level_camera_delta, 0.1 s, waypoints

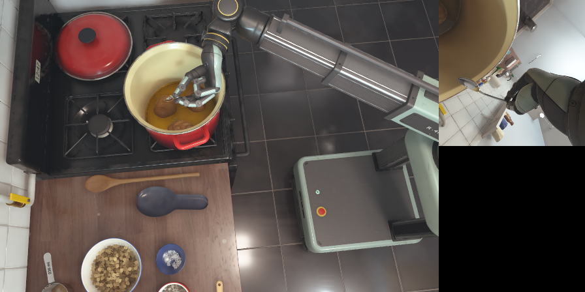R -87 727 339, -81 -7 -58, 52 36 -77, 0, tips 14 40 124, 24 50 125, 6 53 125, -11 43 56. Camera 1059, 1 96 29, 100 -1 0

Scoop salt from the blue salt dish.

R505491481510497506500t503517493i496489495m500491496r500500500
